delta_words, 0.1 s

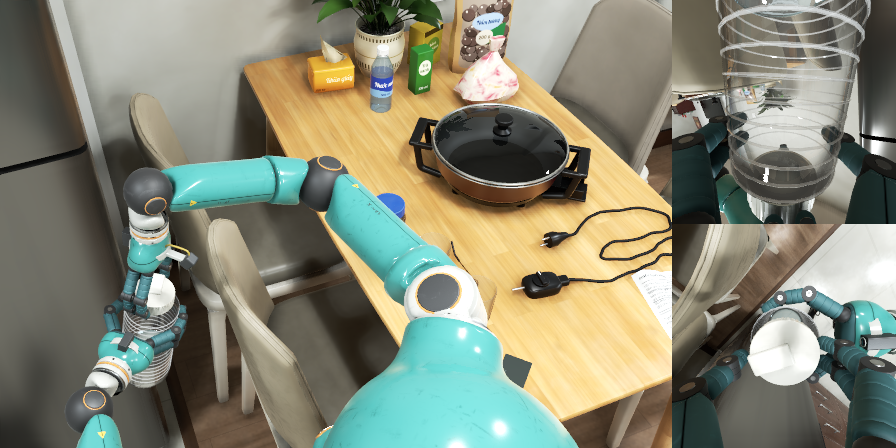R -318 966 864, -15 99 3, -31 -1 -95, 74, tips 0 -48 145, 12 44 147, -12 43 147. L -324 1019 874, 24 9 97, -93 -25 26, 80, tips 0 50 145, 12 -47 146, -12 -47 146. Camera 1955, 0 68 73, 100 0 0

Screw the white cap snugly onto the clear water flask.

R right 6 up 22 near 1 ccw 2 tipleft 1 open 41t500476500i500524499m500526499 L near 1 tipaway 0 close 15t500474498i500524498m500523498
